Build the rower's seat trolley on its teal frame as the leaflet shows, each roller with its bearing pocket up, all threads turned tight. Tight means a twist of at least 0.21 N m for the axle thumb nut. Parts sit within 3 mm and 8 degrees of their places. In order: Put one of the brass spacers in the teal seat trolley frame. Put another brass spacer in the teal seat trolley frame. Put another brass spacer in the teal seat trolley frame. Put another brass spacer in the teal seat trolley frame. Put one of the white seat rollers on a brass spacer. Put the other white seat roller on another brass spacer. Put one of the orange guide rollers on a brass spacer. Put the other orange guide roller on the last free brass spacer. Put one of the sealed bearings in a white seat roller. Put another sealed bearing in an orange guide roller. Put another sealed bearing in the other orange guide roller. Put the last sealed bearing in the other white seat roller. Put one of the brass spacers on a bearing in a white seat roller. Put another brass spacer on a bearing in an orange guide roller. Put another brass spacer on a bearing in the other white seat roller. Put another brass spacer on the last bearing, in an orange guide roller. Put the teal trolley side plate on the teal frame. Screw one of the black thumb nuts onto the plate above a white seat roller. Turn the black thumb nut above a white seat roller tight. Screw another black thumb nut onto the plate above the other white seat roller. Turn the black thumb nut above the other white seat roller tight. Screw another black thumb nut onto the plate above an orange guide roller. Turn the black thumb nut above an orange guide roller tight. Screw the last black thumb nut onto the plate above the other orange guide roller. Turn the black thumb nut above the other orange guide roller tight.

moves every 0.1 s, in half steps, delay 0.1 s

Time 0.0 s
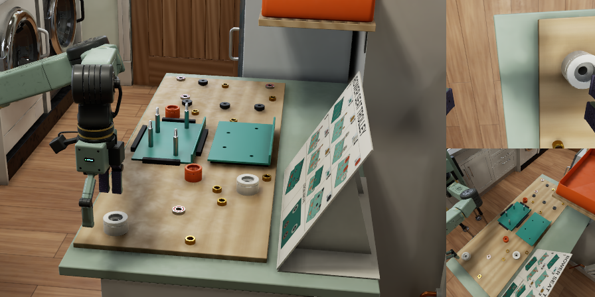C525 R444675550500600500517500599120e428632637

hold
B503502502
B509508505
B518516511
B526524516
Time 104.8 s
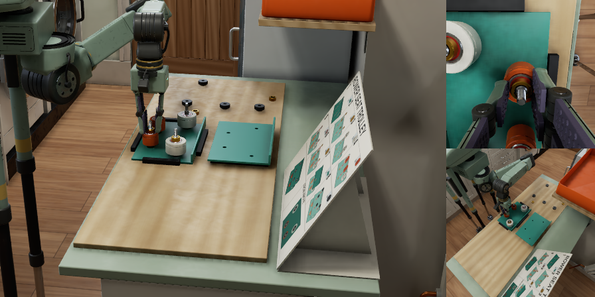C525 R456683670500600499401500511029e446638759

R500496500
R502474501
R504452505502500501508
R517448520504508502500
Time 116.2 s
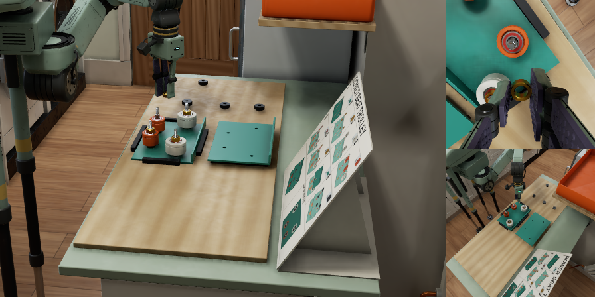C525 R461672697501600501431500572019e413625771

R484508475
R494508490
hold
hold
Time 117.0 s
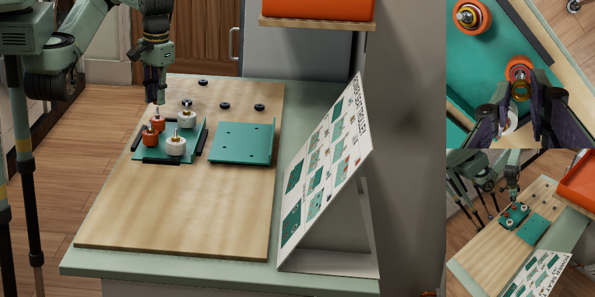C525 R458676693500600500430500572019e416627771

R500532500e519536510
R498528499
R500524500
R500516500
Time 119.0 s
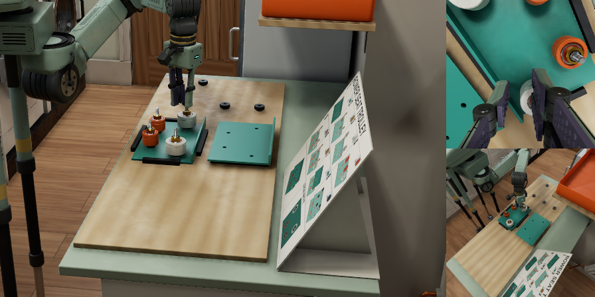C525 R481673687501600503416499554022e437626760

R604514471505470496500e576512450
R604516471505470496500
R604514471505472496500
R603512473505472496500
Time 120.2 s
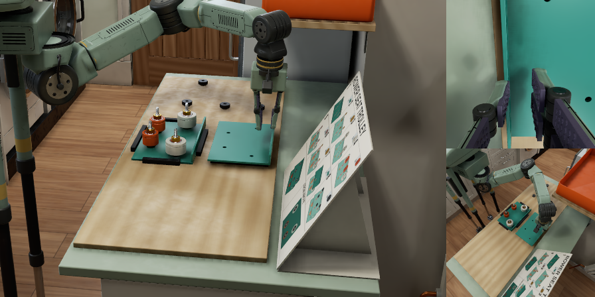C525 R528680674500599510401499511022e465629732

hold
hold
hold
R516516499
R529532497499500497500
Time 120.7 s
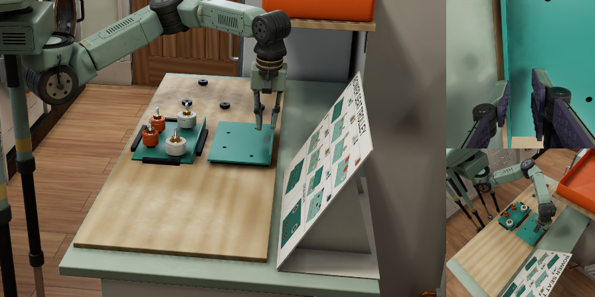C525 R528680673501599510401500511022e466630732

R523542499
R509538500500500500478
R500524500
R498516499
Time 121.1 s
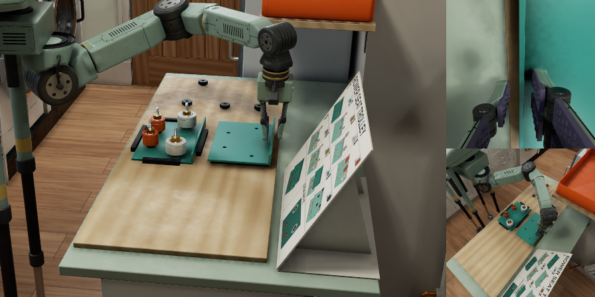C525 R532688673501599510401500511019e467633731

R500510500
hold
hold
R500476500
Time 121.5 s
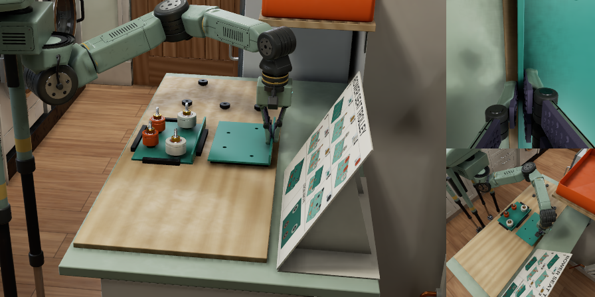C525 R532690673502599510401500511005e468634731

R500450500
R500430500501500503500
R497422501502500505500
R487428500
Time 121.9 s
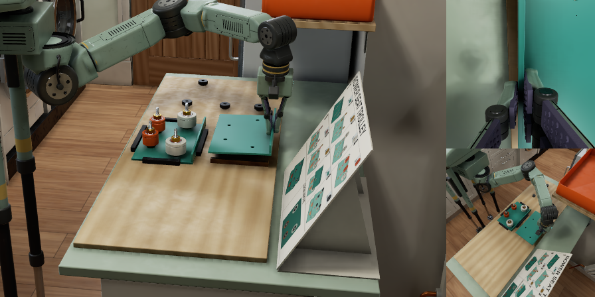C525 R532679673501599510401500511005e466628729

R472442501500500504500
R444464507
R421486508
R409496511
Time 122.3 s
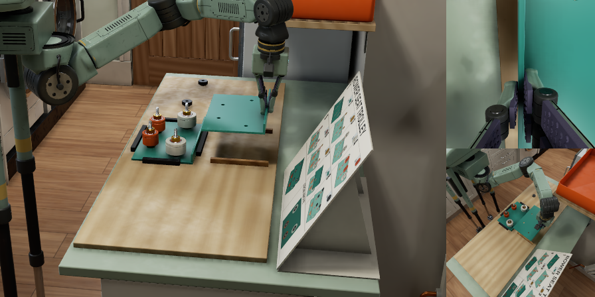C525 R523670674500599510401499511005e461623734

R407496510
R407496510e471510546
R407498510e475518543
R409498509e471506539
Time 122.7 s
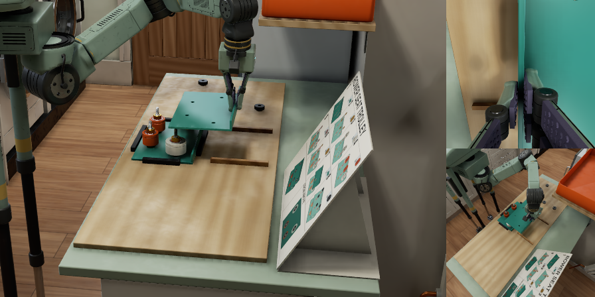C525 R503670676500599510401499511005e453624745

R412498508
R435502507
R460508504
R481506501
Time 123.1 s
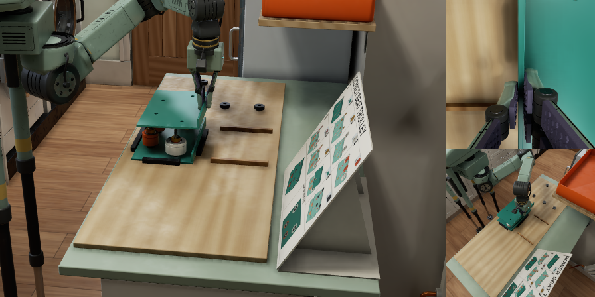C525 R487670678500599510401499511005e447623752

hold
hold
hold
R500498500501500503500
R500502500
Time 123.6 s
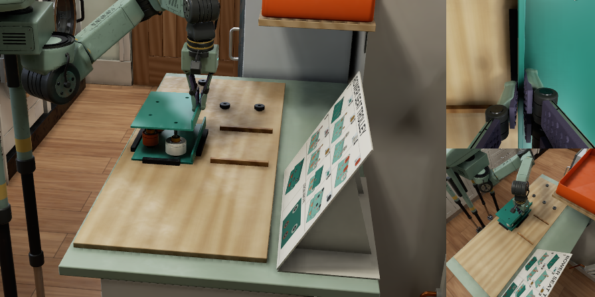C525 R486671678499599510401498511005e447624752

R498506499500498504500
R498508499499498506500
R500508500
R500508500
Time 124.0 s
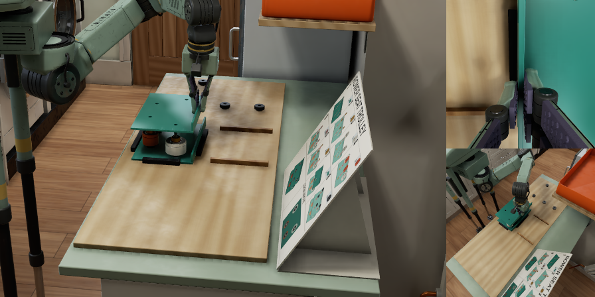C525 R486673678497599510401496510005e447625752

R498508499
R497508501
R500508500501500503500
R500508500
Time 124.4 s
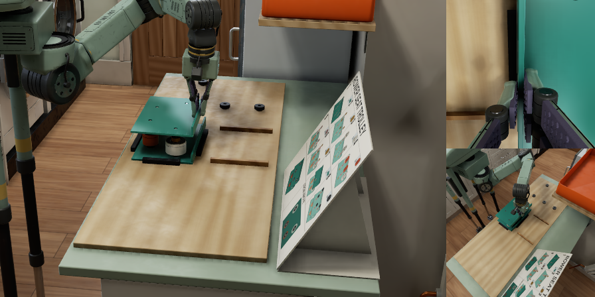C525 R486676678497599510401496510005e448626752

R500508500
R497508501
R497508501
R500504500
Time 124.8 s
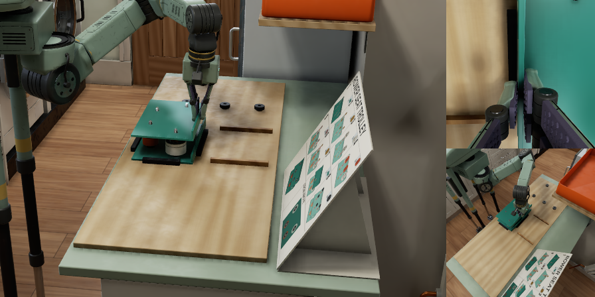C525 R486678678497599510401496510005e448627753

hold
hold
R498496499499500502512
R498500499500500500500
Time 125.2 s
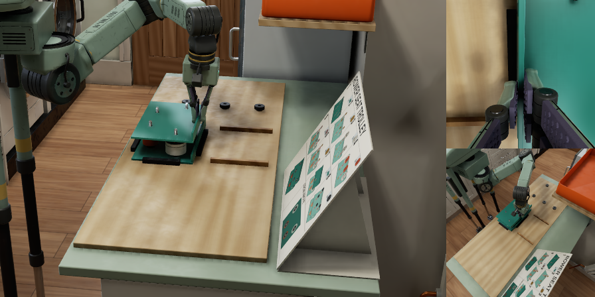C525 R486679678497599510401496510005e448627753

hold
hold
hold
R503484504
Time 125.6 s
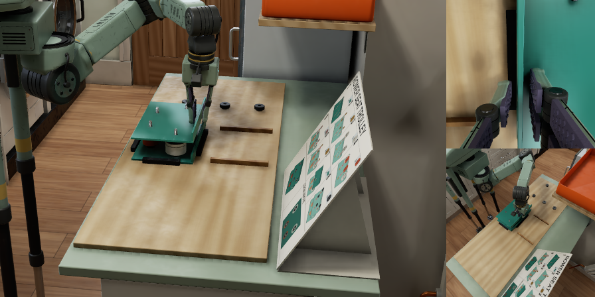C525 R486679678497599510401496510018e448627753

R505460507500500500528
R513454523497486501500
R527466548493464501500
R540480571489446499500
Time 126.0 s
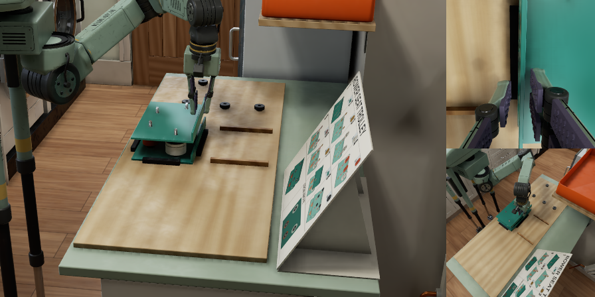C525 R488671681496600509400496503025e444625755

R547492582488438496500
R552502586489436494500
R552510586490438493500
R551518588491436491500
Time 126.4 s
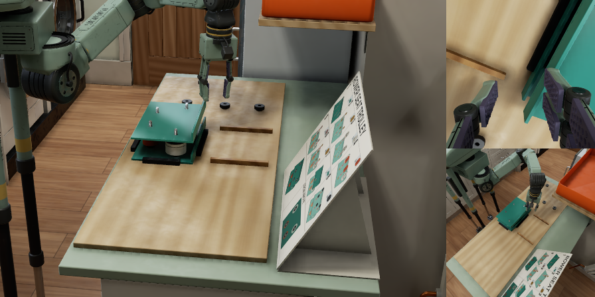C525 R498670699497600498409497458046e435627763

R551524588491436491500
R550530585492436489500
R550532585495436488500
R550532585496436486500e480528521
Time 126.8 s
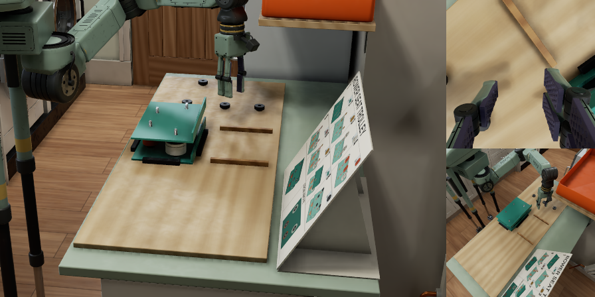C525 R510676718506599492439498421046e428630768

R551532583498436487500e487538520
R547534574499444488500e493530514
R540534557501454489500
R527530535502470492500
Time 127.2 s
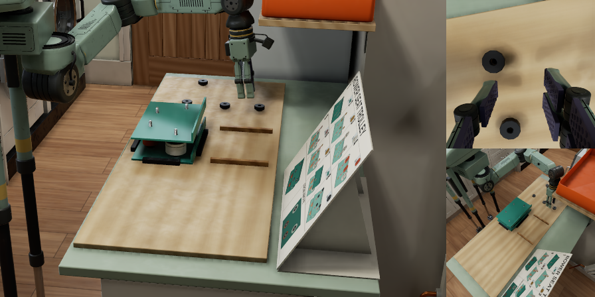C525 R520683735518598495480499402046e426637771

R516520513500488496500
R506510501
hold
hold
